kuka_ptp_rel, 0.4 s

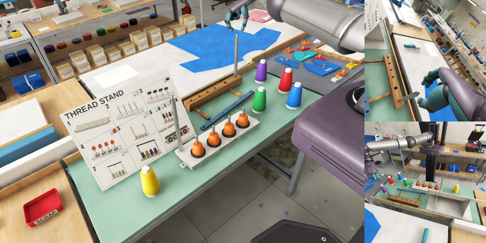R joints 8 86 -89 28 -56 -89 98, 758 -158 298, -1 0 -100, 68 73 0, 32, tips 15 23 125, 23 70 125, 6 70 125, -10 40 66, -21 39 60. Torso joints 845. Base. Camera -110 528 690, 71 -29 -64, -46 -88 -11

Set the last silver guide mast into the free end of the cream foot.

PTP_REL {A1 -1.73, A2 3.15, A3 1.16, A4 3.41, A5 0.67, A6 2.44, A7 -3.22}
GRIP(32.6)
